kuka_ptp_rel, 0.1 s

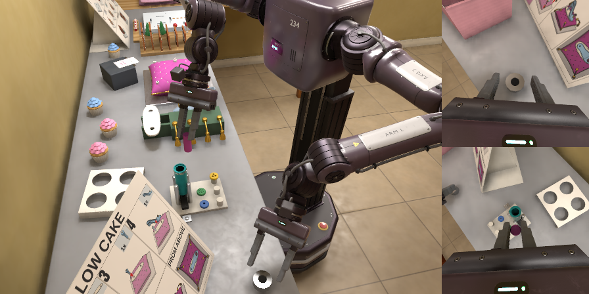R joints 110 5 -94 84 -67 -3 -45, 553 134 205, 42 31 -85, 59 -80 0, 20. L joints 64 86 -81 111 -38 -41 -56, 541 468 53, 65 33 -68, 45 -89 0, 60. Torso joints 705. Base. Camera 816 735 740, -39 -64 -66, -85 52 -1

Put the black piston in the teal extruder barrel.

R: GRIP(17.1)
L: PTP_REL {A1 -0.06, A2 -0.08, A3 -0.06, A4 -0.08, A5 0.14, A6 -0.03, A7 -0.06}
